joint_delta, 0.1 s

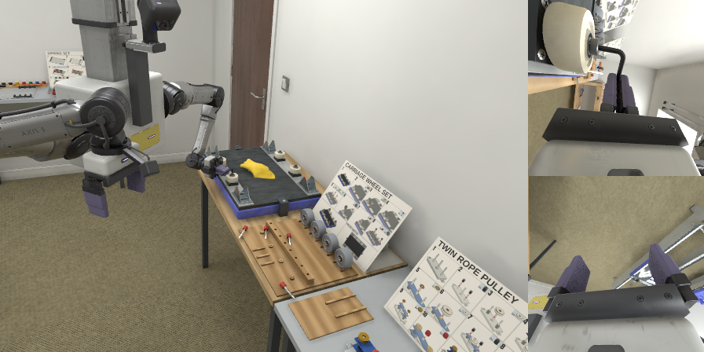R joints 151 73 -130 107 111 -104 31, 407 -448 542, 0 0 -100, 0 -100 0, 94. L joints -18 83 -75 114 -98 -87 59, 187 440 146, 99 -12 -1, 1 0 100, 5. Torso joints 450. Base. Camera 885 -927 932, -31 83 -46, 92 38 7

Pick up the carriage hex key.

L500493504511528493486496 B500500500
